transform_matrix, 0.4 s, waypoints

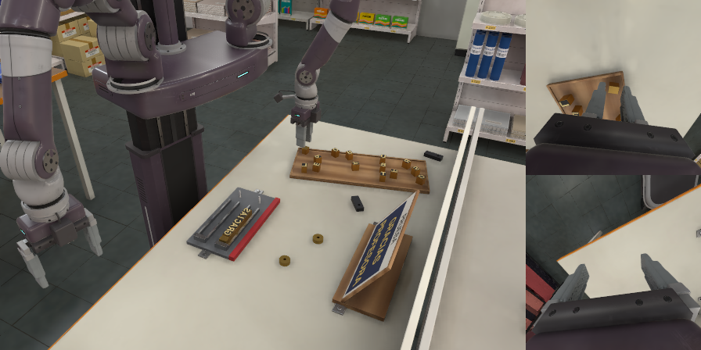R 293 -521 173, -1 1 -100, 0 100 1, 94. L 205 273 54, -1 0 -100, -17 99 0, 29. Base. Camera 945 -686 751, -57 59 -57, 73 69 -2
right matrix: -1.000 -0.001 -0.006 0.293 -0.001 1.000 0.007 -0.521 0.006 0.007 -1.000 0.173; gripper: 0.094
left matrix: -0.986 -0.166 -0.008 0.205 -0.166 0.986 -0.004 0.273 0.009 -0.002 -1.000 0.054; gripper: 0.029
base: 0.000 0.000 0.000

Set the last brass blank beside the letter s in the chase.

right matrix: -1.000 0.000 -0.006 0.294 0.000 1.000 0.007 -0.521 0.006 0.007 -1.000 0.173
left matrix: -0.986 -0.166 -0.009 0.204 -0.166 0.986 -0.003 0.274 0.009 -0.002 -1.000 0.038
